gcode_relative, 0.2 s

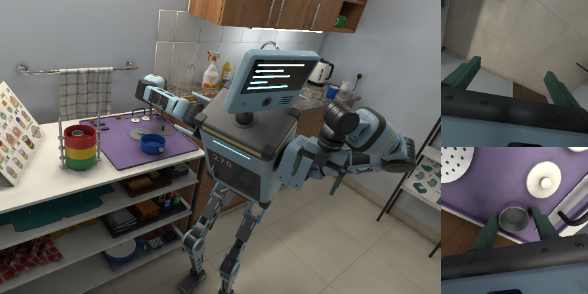R -232 -729 27, 0 0 -100, 47 -88 1, 58. L 305 341 425, 0 0 -100, 0 100 0, 110. Base. Camera 1134 427 921, -78 -38 -50, -53 82 20

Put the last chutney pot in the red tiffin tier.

T1 G91 G1 X-0.1 Y0.1 Z-0.3 A0.0 B0.0 C0.0 S18.5
